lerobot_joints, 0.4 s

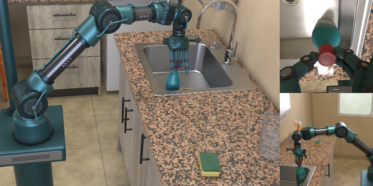R joints -15 42 60 0 78 107, 687 179 104, -1 0 -100, -3 -100 0, 26, tips 0 -23 143, 35 88 140, 12 21 146, -12 21 146, -35 88 140. Camera 145 -1454 1050, 19 81 -55, 98 -19 5
{"j1.pos": -15.0, "j2.pos": 42.0, "j3.pos": 60.0, "j4.pos": -0.2, "j5.pos": 78.3, "j6.pos": 106.9, "grip.pos": 21, "thumb_x.pos": 0.0, "thumb_y.pos": -23.5, "thumb_z.pos": 143.4, "index_x.pos": 34.5, "index_y.pos": 88.3, "index_z.pos": 140.4, "middle_x.pos": 11.5, "middle_y.pos": 20.5, "middle_z.pos": 146.3, "ring_x.pos": -11.5, "ring_y.pos": 21.1, "ring_z.pos": 146.0, "little_x.pos": -34.5, "little_y.pos": 88.3, "little_z.pos": 140.5}

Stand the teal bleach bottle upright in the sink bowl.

{"j1.pos": -15.0, "j2.pos": 42.1, "j3.pos": 60.5, "j4.pos": -0.3, "j5.pos": 77.7, "j6.pos": 107.0, "grip.pos": 9, "thumb_x.pos": 0.0, "thumb_y.pos": -2.8, "thumb_z.pos": 135.3, "index_x.pos": 34.5, "index_y.pos": 88.1, "index_z.pos": 140.5, "middle_x.pos": 11.5, "middle_y.pos": 3.1, "middle_z.pos": 140.0, "ring_x.pos": -11.5, "ring_y.pos": 4.3, "ring_z.pos": 140.0, "little_x.pos": -34.5, "little_y.pos": 88.1, "little_z.pos": 140.6}
